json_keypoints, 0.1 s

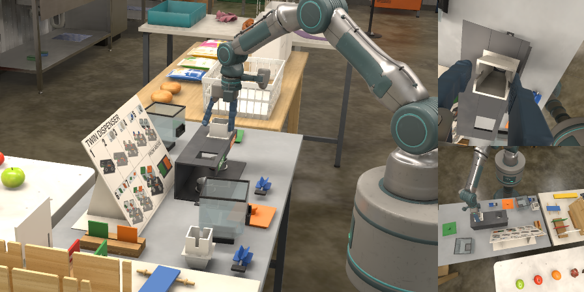R 649 -280 158, 0 0 -100, -98 -17 0, 70. Base. Camera -29 1536 888, 34 -86 -38, -92 -38 4
{"arm": {"points": [649.2, -280.2, 278.3, 693.2, -272.5, 158.3, 604.9, -288.2, 158.4]}, "base": [0.0, 0.0, 0.000]}

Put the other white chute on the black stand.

{"arm": {"points": [647.0, -279.7, 278.6, 691.1, -272.1, 158.6, 602.8, -287.7, 158.6]}, "base": [-0.1, 0.1, 0.000]}
